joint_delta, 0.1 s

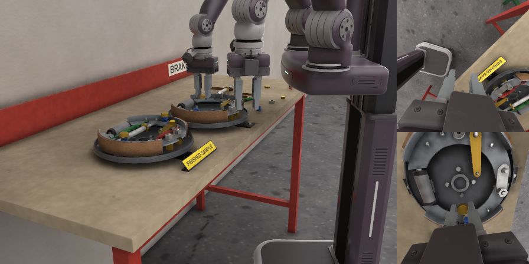R joints -32 29 27 86 0 38 140, 418 33 956, 0 0 -100, -95 32 0, 22. L joints 40 14 12 125 1 28 56, 292 384 1013, 1 0 -100, 99 13 1, 32. Torso joints 752. Base. Camera 345 1343 1269, 7 -94 -32, -100 -6 -2

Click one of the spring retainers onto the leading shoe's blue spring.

R463567466419501542533478 L500499500501500501499500 B500500500
